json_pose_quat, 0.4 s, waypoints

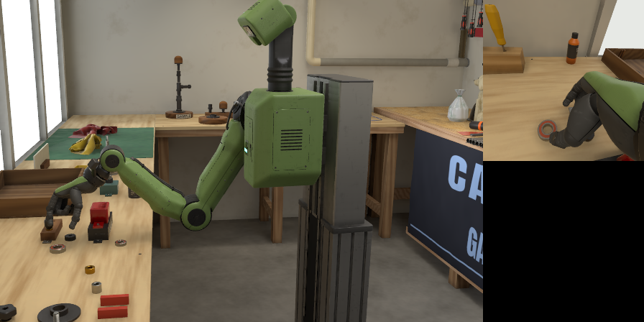R 616 -141 71, 23 38 -89, 85 -52 0, 35, tips 15 13 124, 15 81 125, 6 44 75, -10 40 66. Base. Camera 466 1325 565, -23 -95 -22, -97 23 1
{"arm": {"position": [0.616, -0.141, 0.071], "rotation": [0.113, -0.849, -0.475, -0.201], "gripper": 0.035, "thumb": [0.015, 0.013, 0.124], "index": [0.015, 0.081, 0.125], "middle": [0.006, 0.044, 0.075], "ring": [-0.010, 0.040, 0.066]}, "base": [0.000, 0.000, 0.000]}

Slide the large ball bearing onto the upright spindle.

{"arm": {"position": [0.628, -0.120, 0.012], "rotation": [0.118, -0.835, -0.499, -0.201], "middle": [0.006, 0.044, 0.074]}}
